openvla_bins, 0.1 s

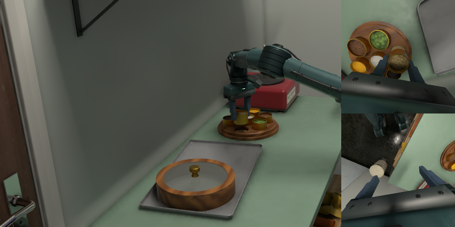R 691 -241 1721, 8 94 34, -97 15 -18, 110. L 256 5 1759, 9 93 35, -86 25 -45, 51. Base. Camera 705, -8 -94 -34

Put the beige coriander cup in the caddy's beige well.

128 128 128 128 128 128 255 129 134 131 128 128 128 95 128 128 128
